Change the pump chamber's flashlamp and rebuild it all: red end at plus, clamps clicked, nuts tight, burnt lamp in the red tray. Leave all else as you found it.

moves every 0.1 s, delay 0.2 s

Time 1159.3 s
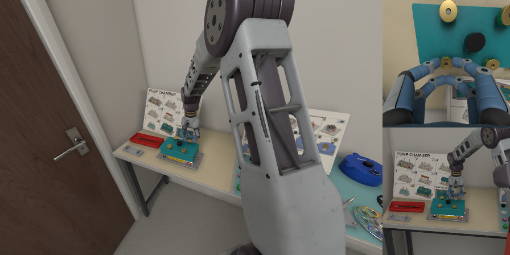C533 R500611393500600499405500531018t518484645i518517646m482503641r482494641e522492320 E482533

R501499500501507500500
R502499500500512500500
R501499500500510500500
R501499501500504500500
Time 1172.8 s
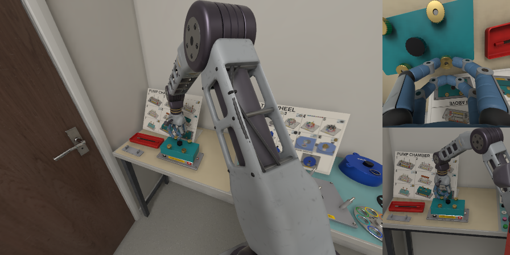C533 R482611400500600500415500552018t518484646i518517646m482505642r482496641e513498326 E482533

R500499499499508500500
R501499499499516500500
R502499498500520501500
R502499498500519501500
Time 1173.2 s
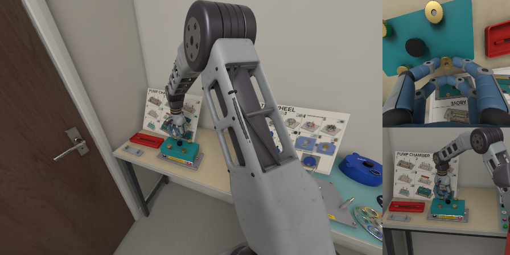C533 R482611400500600500418500557018t518484646i518517646m482505642r482496641e513498326 E482533

R501499499500512500500
hold
hold
R500499499500508500500
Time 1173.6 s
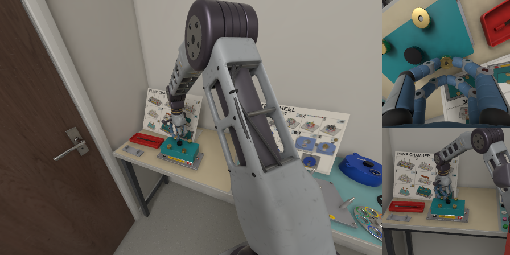C533 R483611399500600500434500575018t518484646i518517646m482505642r482496641e514498325 E482533

R501499498500516500500
R501499498500520500500t501538476i499449460
R502499498500519500500i499448460
R501499499500512501500i499449460
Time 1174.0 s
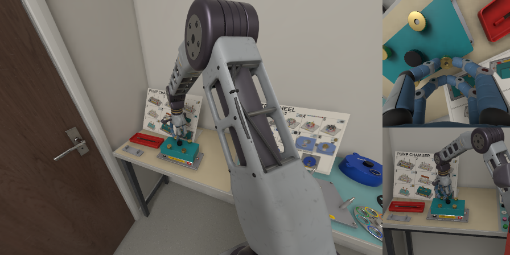C533 R483611399500600500443500582018t517484646i518517646m482505642r482496641e514498325 E482533

Ri499448460
R500499500500501500500i499449460
Ri499449460
Ri499449460
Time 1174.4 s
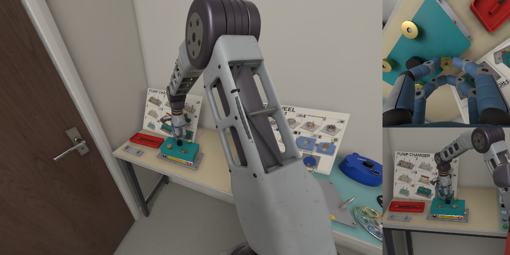C533 R483611398500600500458500591018t518484646i518517646m482505642r482496641e514497324 E482533

Ri498449460
Ri498449460
Ri498449460
R501498501i498449460
Ri498449459
Ri498449459
Ri498449459
Ri498449459
R501498500500504500500i498449459
R501498499500509500500i498449459
R501498499500513500500t501538476i498449459
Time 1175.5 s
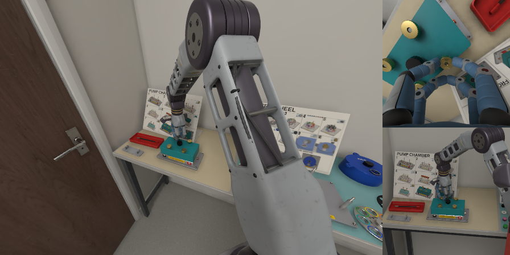C533 R483611398500600500458500591018t518484646i518517646m482505642r482496641e514497324 E482533

R501498498500515501500i498448459
R501498499500512501500i498449459
Ri498448459
R501498500500502500500i498449459
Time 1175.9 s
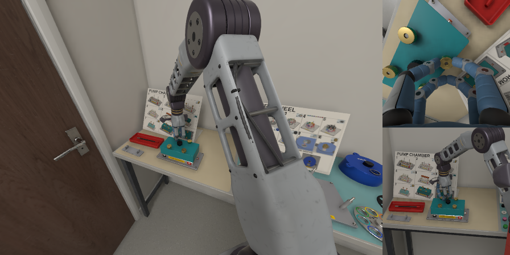C533 R484611398500600500471500596018t518484646i518517646m482505642r482496641e514497324 E482533

Ri498449459
Ri498448459
Rt500521490i498469484m500478487r500521487
Rt499500500i500499500m500499500r500501500
Rt500499500i500500501m500500501r500500501
R500499500i500501500m500500499r500500499
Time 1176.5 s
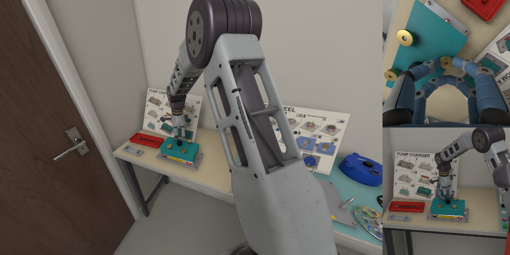C533 R484611397500600500478500598018t518484646i518517646m482505642r482496641e514497324 E482533

Rt501500499m500500499r500500499
Ri500500499m500500499r500500499
Rt500497499i500504499m500504500r500496500
Rt500495500i500505499m500510502r500489502
Ri500504500m500512503r500487504
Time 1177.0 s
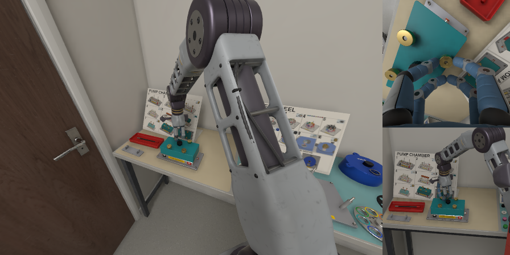C533 R484610398500600500479500598023t518481646i518520647m482508642r482494642e514496324 E482533

Rt500498501i500501501m500510503r500489504
R499500501500490500500t500501501i500499501m500506503r500493503
R498500504500472500500m500504501r500496501
R497500506500460500500t500501500
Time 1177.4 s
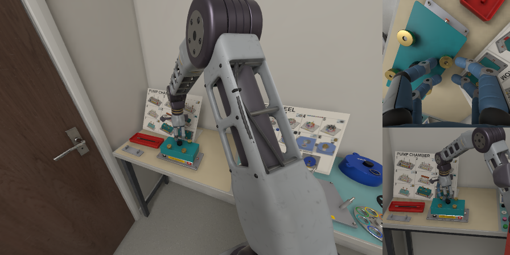C533 R484610398500600500479500598032t518476646i518524646m482519645r482482645e514497324 E482533

R497500506500456500500m500501500
R496500504500455500500t500504500i500497500m500496500r500503500
R494500504500455500500t500505500i500495500r500504500
R493500503500456500500t500505500i500495500m500496500r500504500
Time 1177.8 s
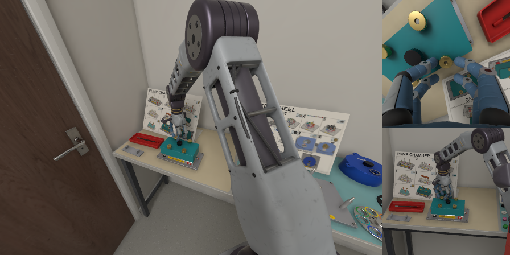C533 R483610400500600500433500574030t518477647i518523647m482522646r482478646e514498325 E482533

R494500502500456500500t500501500i500498500m500499500r500501500
R495500501500466500500t500505498i500493497m500494498r500506498
Rt500511495i500483493m500485494r500515494
Rt500517493i500476489m500477490r500522490
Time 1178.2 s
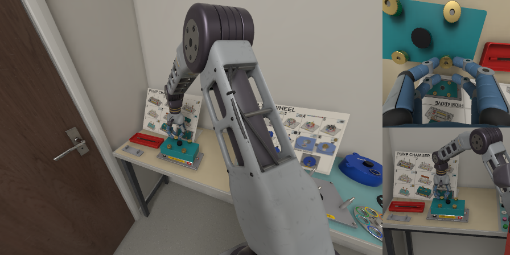C533 R480610401500600500401500516023t518481647i518520647m482518646r482482646e512499326 E482533

Rm500483492r500517492
Rt500518493i500476489m500489495r500511495
Ri500476490
Rt500517493
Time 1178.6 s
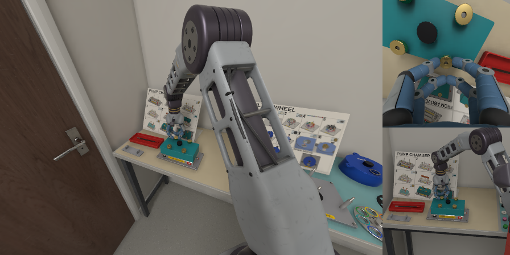C533 R480611401500600500400500503019t518483646i518518646m482505641r482494641e512499326 E482533

Rt500527486i500463479m500477486r500523486
Rt500538476i500450463m500464472r500536472
R500499500500503500500t500538475i500449461m500463470r500537470
R501499500500510500500t500539474
R501499500500511500500i500449461
R501499500500506500500
R500499500
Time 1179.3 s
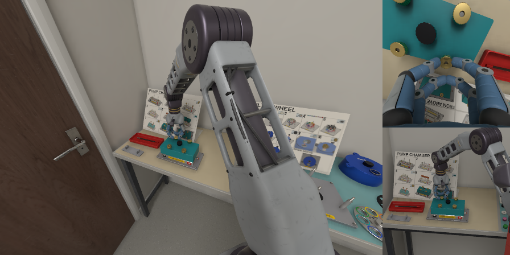C533 R480611401500600500400500510018t518484646i518517646m482504641r482495641e512499326 E482533

hold
hold
R501499500500508500500
R502499500500513500500
R501499500500510500500
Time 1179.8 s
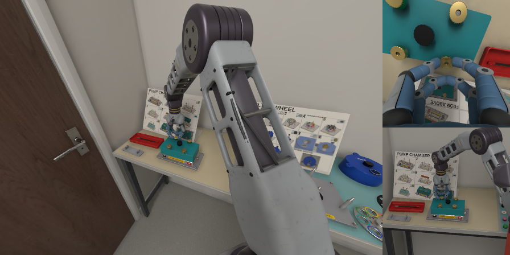C533 R480611401500600500401500514018t518484646i518517646m482504641r482495641e512499326 E482533

hold
hold
R500500500500500500500
hold
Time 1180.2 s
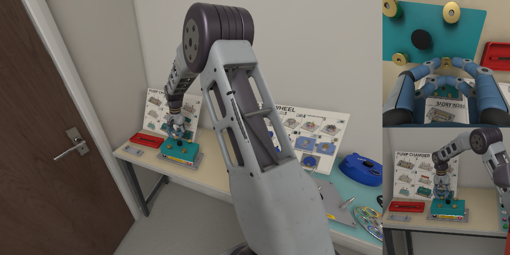C533 R481611401500600500404500526017t518484646i518517646m482504641r482495641e512499326 E482533

hold
hold
R500500500500500500500
hold
Rm500464470r500536470
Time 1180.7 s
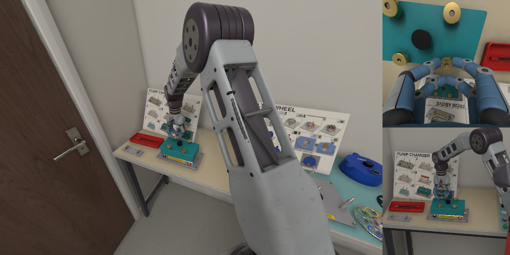C533 R481611400500600500403500526017t518484645i518517646m482504641r482495641e512499326 E482533

Rm500465470r500535470
Rt501536477i500450463m500467472r500533472
Rt500519491i500472487m500484489r500516489
Rt499500500i500499500m500503500r500497500
Rt500499500i500500501m500504500r500496500
Ri500500499m500504501r500496501
Rt501500499i500500499m500503500r500497500
Rt500500499i500500499
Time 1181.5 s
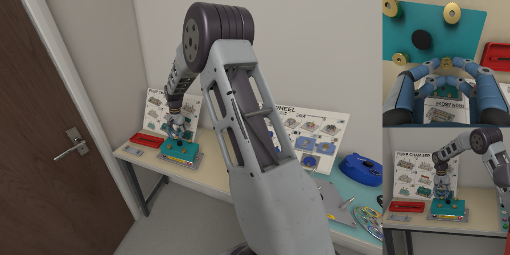C533 R481611400500600500403500526020t517482646i518519646m482506641r482493641e512499326 E482533

Rt500495500i500504500m500506501r500494501
Rt500493501i500505501m500511504r500489504
Rt500495501m500512505r500488505
Rt500499501i500502501m500510504r500491504
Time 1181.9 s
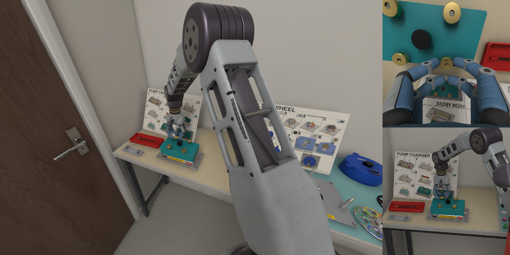C533 R481611400500600500403500526024t518481645i518520646m482510641r482490641e512499326 E482533

R500493500500501500500r500495502
R500482501i500499500r500497501
R501471500500501500500
R502464497
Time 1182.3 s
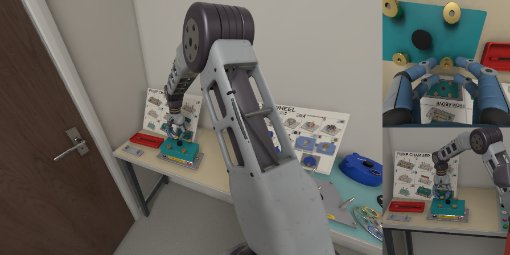C533 R481610400500600500403500526033t518476647i518525647m482522646r482478646e513498325 E482533

R506464488t500496500i500503500m500504500r500496500
R510470478t501493500i500507500m500507500r500493500
R514476467500500500500t501490500i500510500m500510500r500490500
R518482458t500489500i500511500m500511500r500489500
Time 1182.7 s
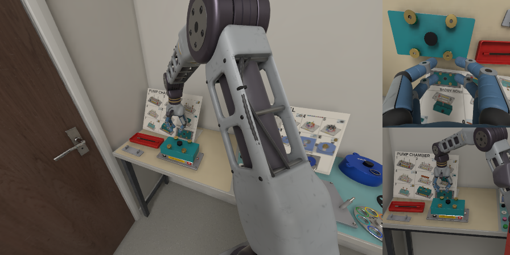C533 R482596398500600500404500527033t518476647i518524647m482525646r482475646e515493319 E482533

R518486456t500489500i500512499m500512500r500489500
R516488461t500489500i500512500m500512500r500488500
R513490468t500490500i500511500m500511500r500489500
R511493476t500493500i500508500
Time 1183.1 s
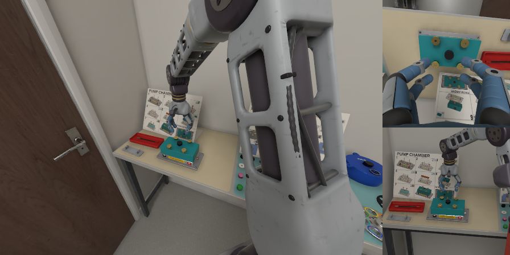C533 R488588384500600500404500527055t519464647i518535647m482535646r482465647e522482303 E482533

R508495483
R505496488
R503498493
R501499497
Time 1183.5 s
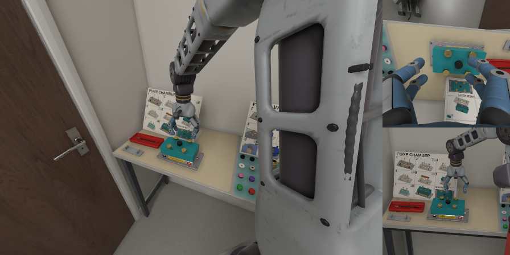C533 R493584371500600500404500527078t519453647i518547647m482547646r482453647e527477293 E482533

hold
hold
hold
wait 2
R500501500
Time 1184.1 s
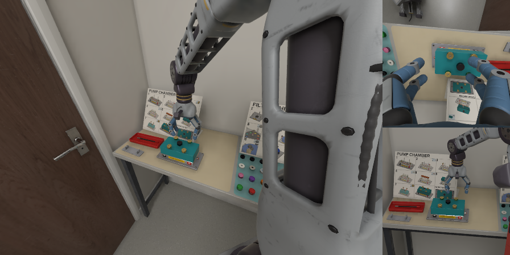C533 R494583369500600500404500527080t519452647i518548647m482547646r482453647e527477291 E482533

hold
hold
hold
hold
hold
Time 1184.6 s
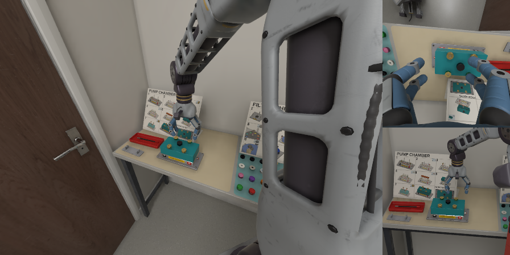C533 R494583369500600500404500527080t519452647i518548647m482547646r482453647e527477291 E482533

hold
hold
hold
hold
